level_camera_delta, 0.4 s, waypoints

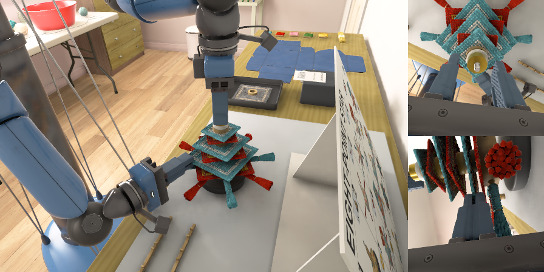R -62 395 445, 72 0 69, 0 100 0, 3. L 17 284 465, 0 100 0, -4 0 -100, 45. Base. Camera 473, -3 59 80, 100 6 0

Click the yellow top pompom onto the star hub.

R492500493500500500515 L495481565500428500505 B500500500
